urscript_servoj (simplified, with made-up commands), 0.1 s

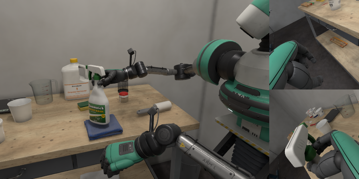R joints -15 66 20 125 22 -37 131, 545 -363 235, 80 55 -25, 56 -83 -1, 19, tips 14 29 124, 24 61 125, 4 65 125, -10 43 56, -22 42 51. L joints 50 29 -55 104 28 -60 56, 551 -17 66, 14 -35 -93, -96 17 -21, 20, tips 15 -22 124, 15 -71 126, 6 -44 74, -10 -40 66, -22 -39 60. Torso joints 300. Camera 624 416 469, -30 -90 -33, -95 31 -1
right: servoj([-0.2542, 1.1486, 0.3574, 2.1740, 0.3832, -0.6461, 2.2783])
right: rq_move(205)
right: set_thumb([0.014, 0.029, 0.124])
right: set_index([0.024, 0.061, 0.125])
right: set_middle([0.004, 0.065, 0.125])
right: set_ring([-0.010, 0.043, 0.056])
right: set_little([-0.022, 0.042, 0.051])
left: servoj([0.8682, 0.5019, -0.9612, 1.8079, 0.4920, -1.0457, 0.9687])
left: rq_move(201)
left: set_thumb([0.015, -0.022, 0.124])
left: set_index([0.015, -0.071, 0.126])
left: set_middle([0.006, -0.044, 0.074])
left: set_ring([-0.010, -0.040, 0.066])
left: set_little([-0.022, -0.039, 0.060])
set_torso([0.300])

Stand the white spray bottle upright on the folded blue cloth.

right: servoj([-0.2373, 1.1201, 0.3106, 2.1905, 0.3251, -0.6522, 2.2975])
right: rq_move(245)
right: set_thumb([0.021, 0.069, 0.105])
right: set_index([0.021, 0.043, 0.117])
right: set_middle([0.005, 0.045, 0.116])
right: set_little([-0.021, 0.042, 0.051])
left: servoj([0.8668, 0.5044, -0.9606, 1.8123, 0.4911, -1.0461, 0.9702])
left: set_index([0.016, -0.071, 0.125])
left: set_ring([-0.010, -0.041, 0.066])
left: set_little([-0.021, -0.040, 0.059])
